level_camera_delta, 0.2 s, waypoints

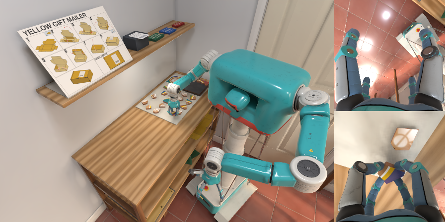R 10 921 1017, -1 100 0, 54 1 -84, 31, tips 0 -22 122, 22 0 123, 0 22 123, -22 0 122. L 158 845 421, 0 100 0, -64 0 77, 126, tips 0 73 123, 73 0 123, 0 -73 123, -73 0 123. Base. Camera 1797, -3 66 75, 100 5 0

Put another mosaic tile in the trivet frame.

R530492570499567498486t500514493i478500489m500477488r520500490 L500500500500500500500 B500500500
